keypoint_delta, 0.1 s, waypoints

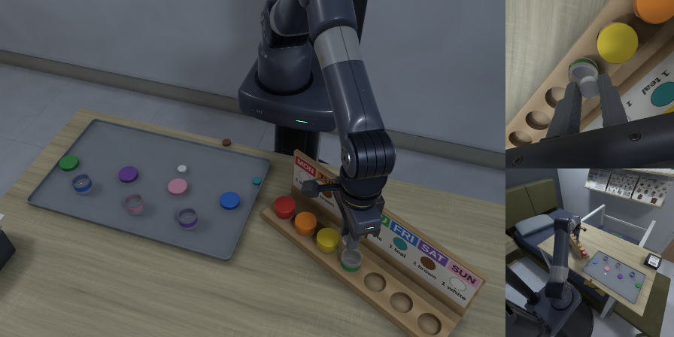R 172 768 525, 0 100 0, -22 0 98, 21. Base. Camera 871, -1 74 68, 100 1 0

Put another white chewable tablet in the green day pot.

R511536489499500504502501495 B500500500
